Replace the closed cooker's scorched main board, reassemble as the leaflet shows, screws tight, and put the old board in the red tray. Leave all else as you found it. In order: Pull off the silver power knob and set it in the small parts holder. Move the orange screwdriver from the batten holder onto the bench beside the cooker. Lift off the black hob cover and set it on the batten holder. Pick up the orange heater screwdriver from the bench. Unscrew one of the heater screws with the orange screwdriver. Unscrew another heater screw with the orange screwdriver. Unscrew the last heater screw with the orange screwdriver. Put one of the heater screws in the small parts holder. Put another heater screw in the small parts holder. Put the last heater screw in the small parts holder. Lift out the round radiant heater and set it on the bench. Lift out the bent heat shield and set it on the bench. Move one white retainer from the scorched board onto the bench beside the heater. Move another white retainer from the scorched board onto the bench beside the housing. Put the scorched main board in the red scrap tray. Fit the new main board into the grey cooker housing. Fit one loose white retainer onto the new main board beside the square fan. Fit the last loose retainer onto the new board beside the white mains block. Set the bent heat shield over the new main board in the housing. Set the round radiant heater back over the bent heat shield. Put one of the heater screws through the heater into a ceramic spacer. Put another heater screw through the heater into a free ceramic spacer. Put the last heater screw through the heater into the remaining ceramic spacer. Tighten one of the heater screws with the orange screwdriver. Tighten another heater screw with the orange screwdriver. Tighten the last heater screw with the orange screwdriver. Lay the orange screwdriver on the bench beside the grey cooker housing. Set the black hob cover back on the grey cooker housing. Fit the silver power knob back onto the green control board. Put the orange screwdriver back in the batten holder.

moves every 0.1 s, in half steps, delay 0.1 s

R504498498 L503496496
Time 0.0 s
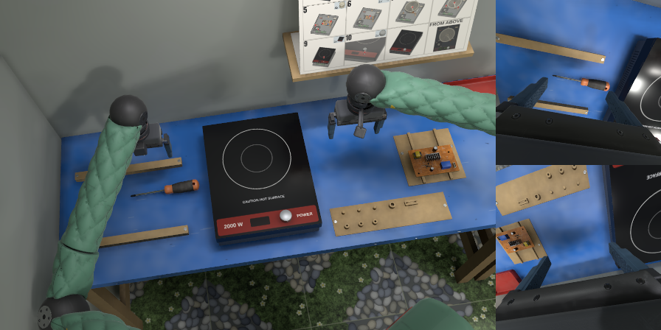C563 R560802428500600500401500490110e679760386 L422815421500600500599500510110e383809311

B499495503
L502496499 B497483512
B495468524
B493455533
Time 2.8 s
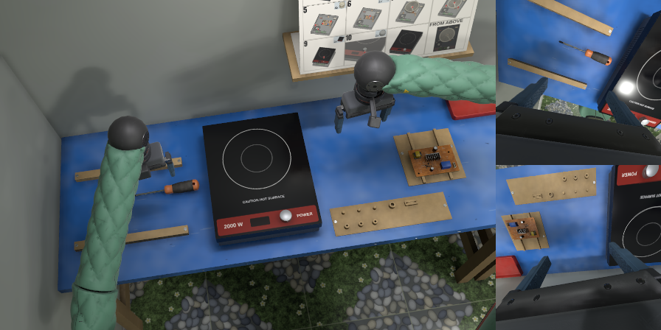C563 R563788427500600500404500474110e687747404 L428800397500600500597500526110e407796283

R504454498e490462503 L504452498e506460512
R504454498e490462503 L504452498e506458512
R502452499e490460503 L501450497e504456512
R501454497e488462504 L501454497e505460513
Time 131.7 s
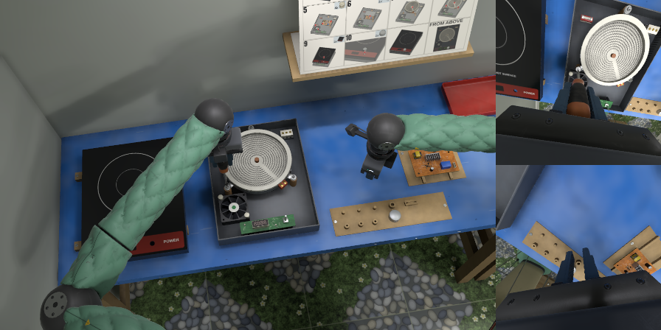C563 R573825410500600500544500590017e698766392 L474803409500600500600500501029e407757302

L504494498500616500500
L504498496500614500500
L504496498500612500500e501486511
L504496498500614500500
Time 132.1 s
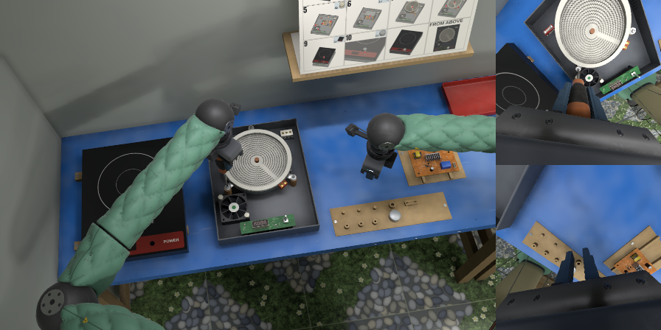C563 R573825410500600500544500590017e698766392 L475803408500600500568500427029e406754302

L504494498500614500500
L503496496500616500500
L500496496500614500500
L502496495500614500500e504490512
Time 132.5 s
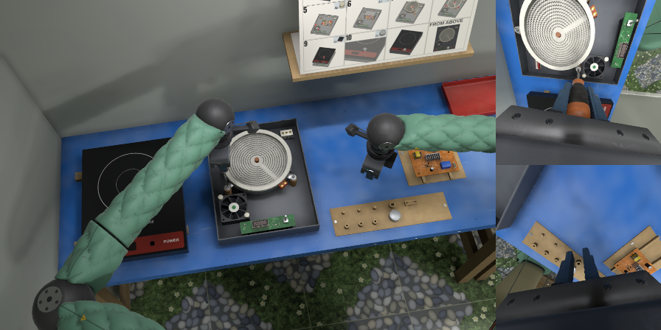C563 R574825410500600500544500590017e698766392 L475803408500600500492500400029e405751302

L503496496502614499500
L501496497502612499500
L501496497500612500500e504492512
L501496497500608500500
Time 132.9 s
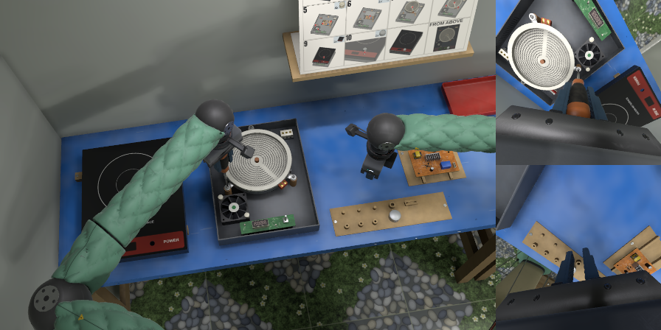C563 R573825410500600500544500590017e698766392 L475803408501600500422500438029e405748302

L501504497500566500500
L502512499500522500500
L504508498500486500500
L504504498500462500500
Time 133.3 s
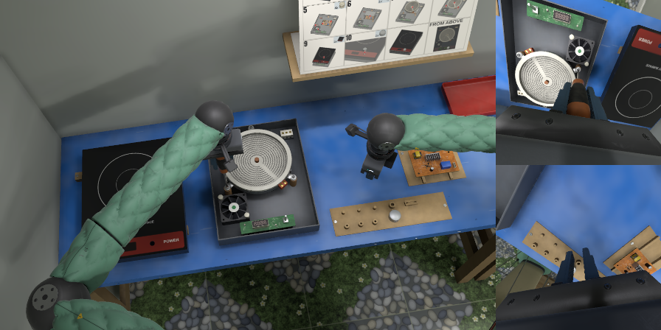C563 R574825410500600500544500590017e698766392 L474804408500600499401500484029e405747302

L502504499500430500500e507510510
L503504501500402500500
L503504501500388500500
L504504498500384500500
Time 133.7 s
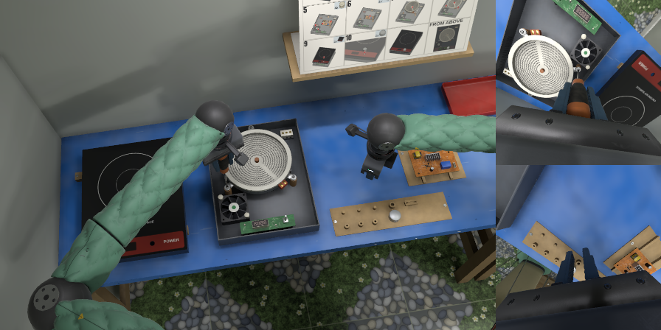C563 R574825410500600500544500590017e698766392 L475804408500600499418500442029e405748302

L502504499502384499500e508520507
L502504499502382499500
L502504499500384500500
L502504499500384500500e509518509
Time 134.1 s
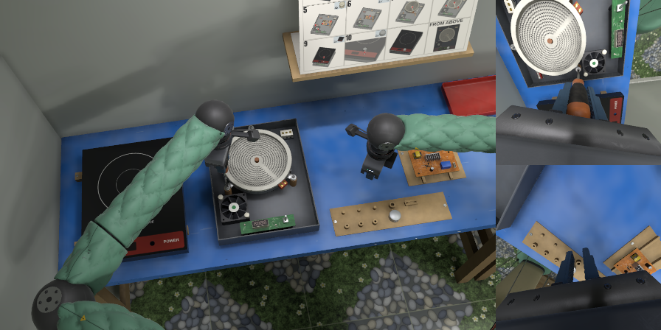C563 R574825410500600500544500590017e698766392 L475804408501600500488500401029e405751302

L502504499500384500500
L502504499500384500500
L501504497501384502500
L501504497500386500500e511522508
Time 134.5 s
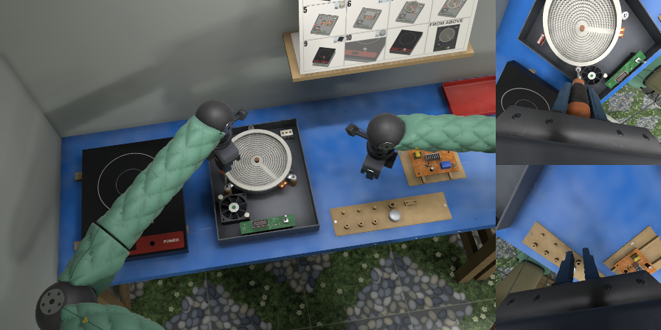C563 R574825410500600500544500590017e698766392 L475804409500600500565500424029e406754302

L501504497502382499500
L501504497500382500500
L501504497500384500500e511522508
L501504497500386500500
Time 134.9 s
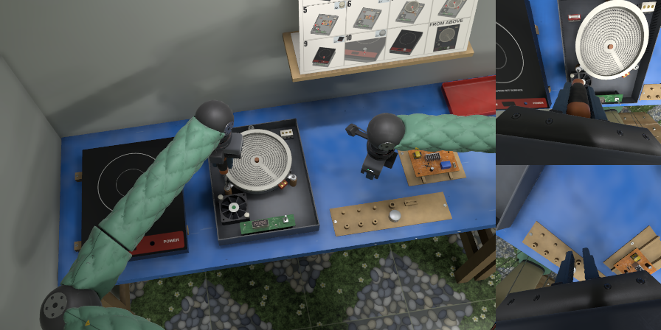C563 R574825410500600500544500590017e698766392 L474804408500600500600500497029e407758301

L501504497500384500500
L501504497500384500500
L503504496500386500500e510522506
L502504495502386499500
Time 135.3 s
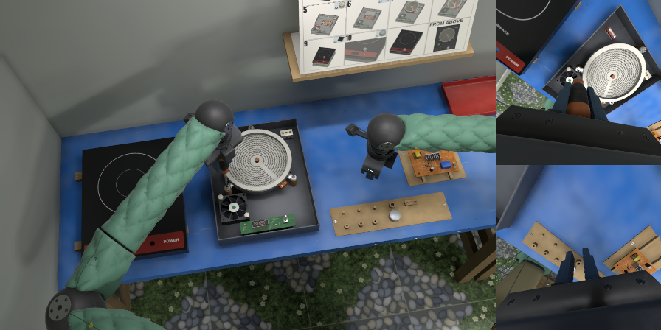C563 R574825410500600500544500590017e698766392 L474804408500600500570500572029e408762301

L502504495502384499500
L503504496500390500500
L504504498500432500500
hold
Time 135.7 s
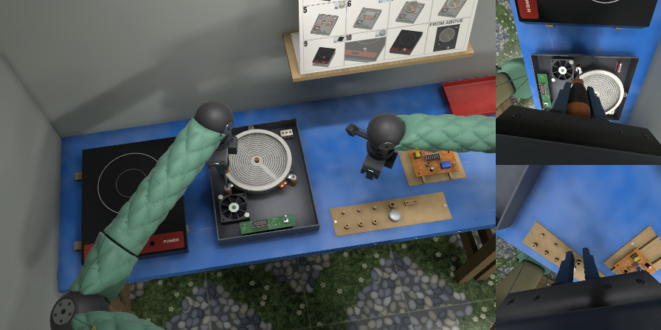C563 R574825410500600500544500590017e698766392 L474804408500600500497500600029e409766301

L503504496502494499500
hold
hold
L502494499
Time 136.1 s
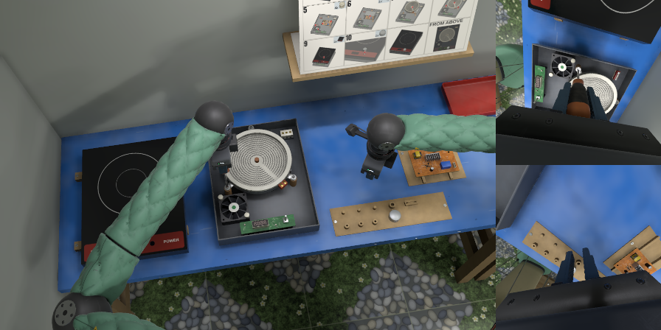C563 R574825410500600500544500590017e698766392 L474804408500600500485500599029e409766300

L502488499500502500500
L502486499500516500500e503490514
L504490498500538500500
L503494496500570500500
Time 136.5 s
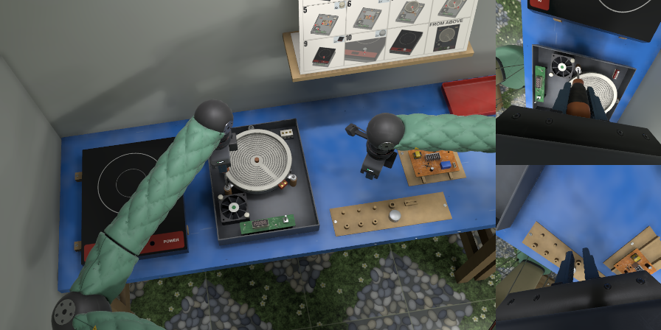C563 R573825410500600500544500590017e698766392 L474803408500600500490500599029e409765301

L502494499500596500500
L502496499500610500500
L502498499500612500500e499480512
L502496499500612500500
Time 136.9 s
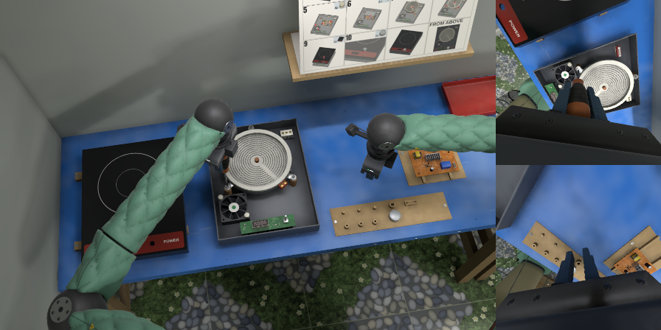C563 R574825410500600500544500590017e698766392 L474803408500600500551500586029e408762301

L503494501500612500500
L504496500500614500500
L504496500500616500500
L504496498500612500500e502484513
